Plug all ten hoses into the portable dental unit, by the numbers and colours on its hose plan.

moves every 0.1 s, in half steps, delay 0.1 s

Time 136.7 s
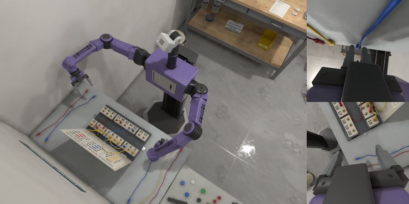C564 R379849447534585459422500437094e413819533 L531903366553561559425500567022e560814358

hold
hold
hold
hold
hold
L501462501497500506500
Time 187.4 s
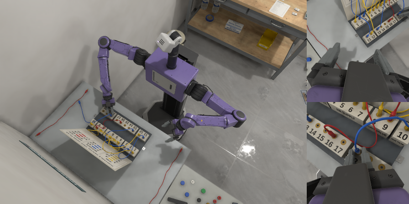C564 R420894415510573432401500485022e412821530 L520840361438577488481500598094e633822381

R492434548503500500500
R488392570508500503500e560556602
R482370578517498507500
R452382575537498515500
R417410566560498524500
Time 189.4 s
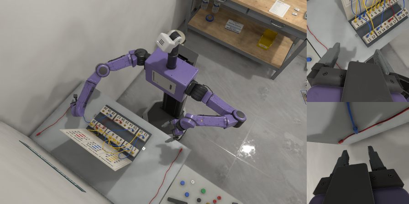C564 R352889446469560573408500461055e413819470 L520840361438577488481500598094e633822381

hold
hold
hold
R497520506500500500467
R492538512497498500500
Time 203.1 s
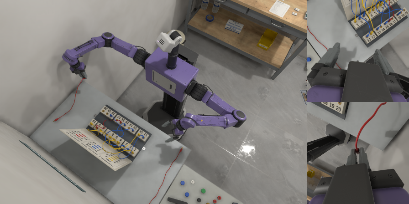C564 R377842470522596484402521493012e415819537 L520840361438577488481500598094e633822381

R588460415435470521500
R589532398443494514500
R581584392453514507500e539596537
R569616395460524501500e544596533
R563632397465530497500e545590526
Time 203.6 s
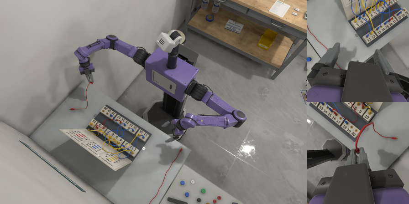C564 R393840453515586452403503476012e420831543 L520840361438577488481500598094e633822381

R558640402466528495500e547586522
R552644405468524494500e545582514
R540648413470516497500e538572506
R527648422474508501500e527560494
R515638433481504503500e509526495
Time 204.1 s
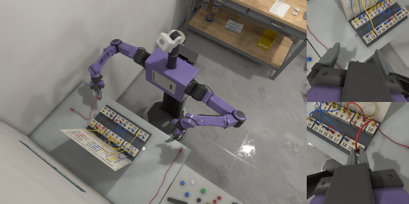C564 R402867435508574433400503492012e428847547 L520840361438577488481500598094e633822381

R508622447488502505500e492500491
R505586466
hold
R499522496
hold
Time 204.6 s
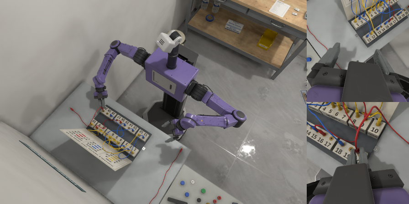C564 R404885426505569428400500492012e428849545 L520840361438577488481500598094e633822381

R499504501
hold
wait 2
R500510500
R499520499499500499500
R499528499
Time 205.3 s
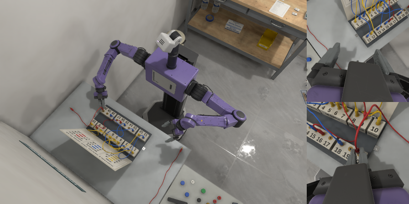C564 R404886426505569428400500493012e428849545 L520840361438577488481500598094e633822381

R499528499
R500526500
R500524500e506514497
Re507514499
hold
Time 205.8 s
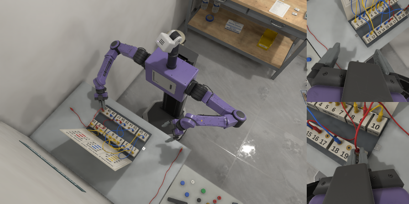C564 R404891426506569428400500493012e428850545 L520840361438577488481500598094e633822381

hold
R500508500
hold
hold
R503516500503500500500
R504528502506500500500
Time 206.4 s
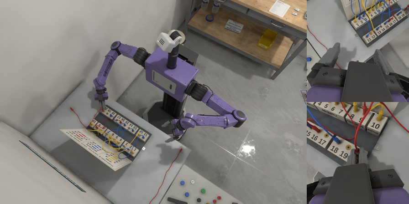C564 R404892426505568427400500493012e429852545 L520840361438577488481500598094e633822381

R507536502508500500500
R507542502510498499500
R507538502511498498500
hold
hold
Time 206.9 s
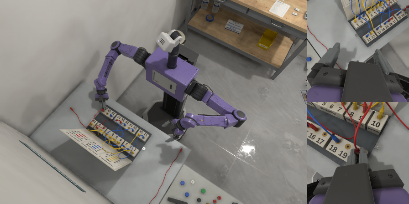C564 R404894426504569428400499493012e428851545 L520840361437577488481500598094e633822381

hold
R504516502504498496500
R501504501500498497500
R500498500
R500494500499498499510
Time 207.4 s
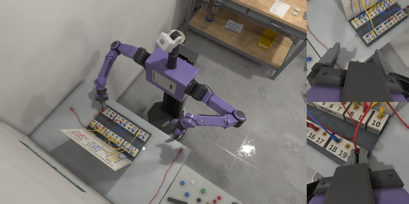C564 R404894426505569428400499493012e428851545 L520840361438577488481500598094e633822381

hold
hold
hold
hold
hold
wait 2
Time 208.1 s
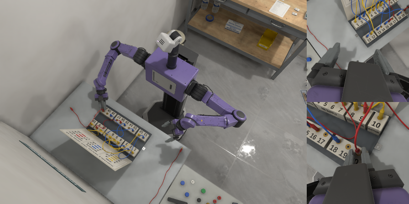C564 R404893426506569428400500492022e428851545 L520840361438577488481500598094e633822381

R499472525e519504518
R496440549501500501500e534506532
R493400570505498506500e542498543
R489380580514496512500e529486536
R469382573533494522500e485450511
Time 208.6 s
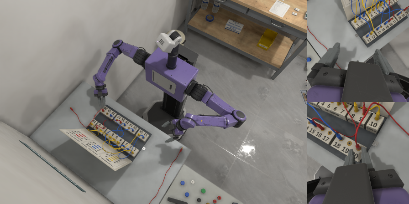C564 R403884433505570428400499492022e432851549 L520840361438577488481500598094e633822381

R444402561552490531500
R420434540570488536500
R404466525579486540532
R393488510583484541500
R387502500584480543500
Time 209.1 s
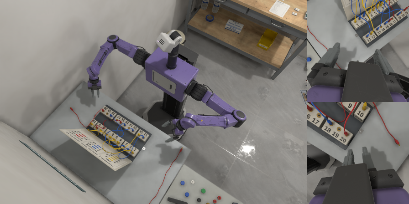C564 R391869443493591459403484481042e423835546 L520840361438577488481500598094e633822381

R380508489584476543500
R374508479584474545500
R366510470581470545500
R363510462580466547500
R364518456580464544500e493466301
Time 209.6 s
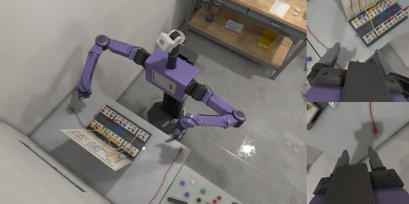C564 R367871441468594508415475454054e410806518 L520840361438577488481500598094e633822381

R369528454580464541500e503506300
R383552457582468537500e513550305
R403576461579472531500
R432592472568480525500
R460594482554486518500
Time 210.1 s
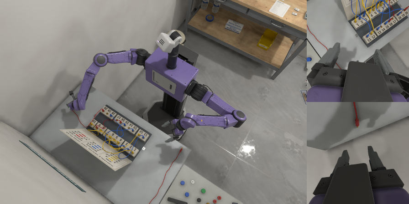C564 R345878433444572541431487429054e410806481 L520840361438577488481500598094e633822381

R481568490533490513500
R493540498518494508500
hold
R499504501
hold
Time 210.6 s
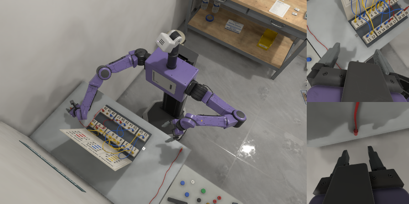C564 R340890431436555553436500423054e415820465 L520840361438577488481500598094e633822381

hold
R493518504500498500472
R484536509
R481552512
R480558510500498500500
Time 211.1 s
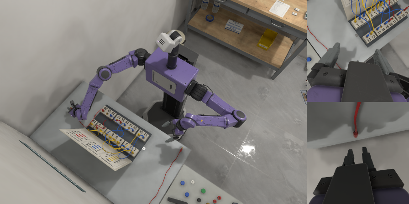C564 R339893432435555553437500423026e415822464 L520840361438577488481500598094e633822381

R487556506
R494550503
R499536501500498500500
R500524500
hold
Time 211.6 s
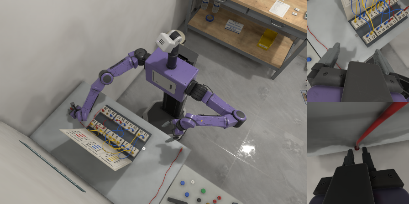C564 R337903433435555552437500422026e417830462 L520840361438577488481500598094e633822381

R500504500500500500475
hold
hold
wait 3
R507464499493502501500e483456523
R520426498481506503500e466416546 Le501500499
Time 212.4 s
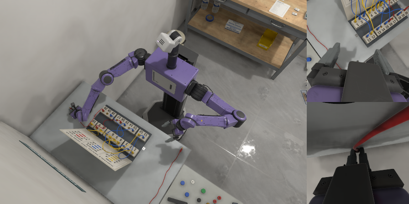C564 R337904433435555552437500422012e418832461 L520840361438577488481500598094e633822381

R550392498466512507500
R582380499450520510500
R615386499437526511500
R637400500426532510500e485380618
R654420498422536509500e494404616
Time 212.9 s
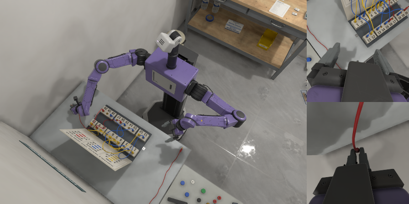C564 R347886432435563544432480429012e411810475 L520840361438577488481500598094e633822381

R662434497419540506500e500426610
R666442490418542501500e506440597
R669448485417544497500e511450584
R671452478415546493500e513460572
R673456471417548489500e514466557
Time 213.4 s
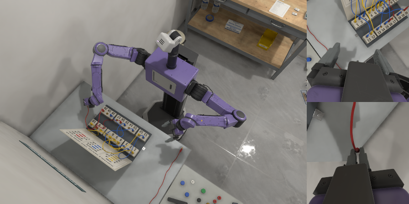C564 R374874431440576523422449463012e411794495 L520840361438577488481500598094e633822381

R673458462417548483500e515470543
R672462455419548479500e516472526
R674468448419548473500e514474512
R672476442420550467500e513476496
R665496435420550462500e508484479
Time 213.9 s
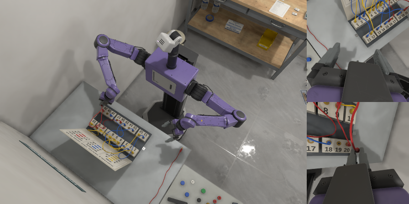C564 R410865423450586491415453523012e414788503 L520840361438577488481500598094e633822381

R647522433423548459500
R599568440437538463500
R548606449455528471500
R508624461473516482500e472564445
R489618470485508489500e476562449
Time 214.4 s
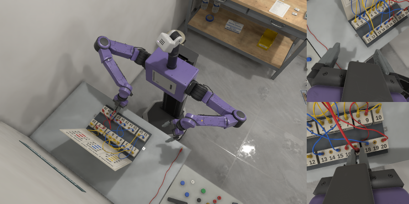C564 R434870412463585464422492562012e415787496 L520840361438577488481500598094e633822381

R488584481
R492548491
hold
hold
hold
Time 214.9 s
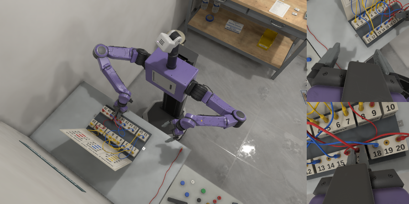C564 R433886408465585459424500564012e412795489 L520840361438577488481500598094e633822381

hold
hold
hold
R500512500
R499522499
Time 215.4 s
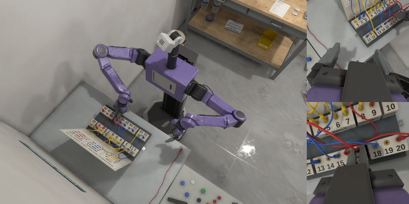C564 R433886408465585459424500564012e412796489 L520840361438577488481500598094e633822381

R499530499
R499530499
R500526500
R500524500
R500516500
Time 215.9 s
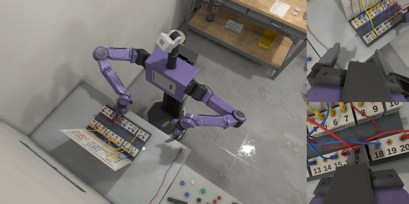C564 R432891407465585459424500565012e411798487 L520840361438577488481500598094e633822381

hold
hold
hold
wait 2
R501516501500500497500
R503528503503500494500
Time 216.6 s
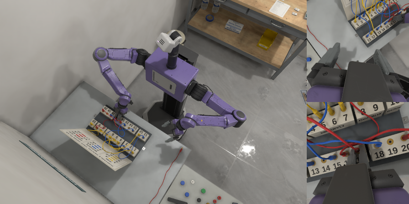C564 R432893407465584459424500565012e411799486 L520840361438577488481500598094e633822381

R501536504506500495500
R500538506507500493500
R500534506
hold
hold
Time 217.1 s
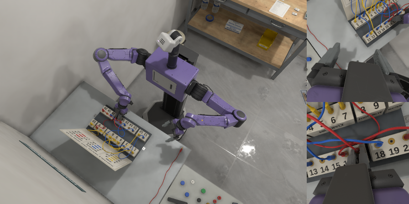C564 R432894407465584459424500564012e411800485 L521840361437577488481500598094e633822381

R500526503
R500516503504500496500
R501504501503500497500
R501498499501500499500
R501494499
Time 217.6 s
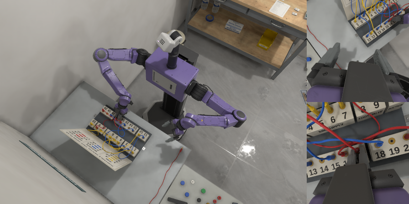C564 R432895408465584459423500564012e411800485 L520840361438577488481500598094e633823381

R501492499500500500500
hold
hold
hold
R501498501500500500500
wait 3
R501500501500500500510 L519516491514494485460
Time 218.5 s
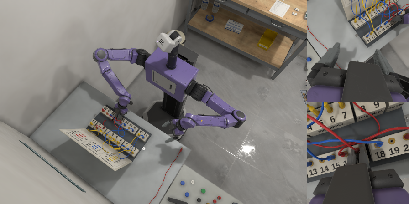C564 R432895408466585460424500565012e411799485 L520840361438577488481500598094e633822381

R503492503499500501500 L539532484530488470500
R511462512 L559550473544480453500
R520424522 L571560468553476442500
R527384530500498500500e512446570 L575564467556472434500
R531358534500496500500e518440586 L577566469558470429500
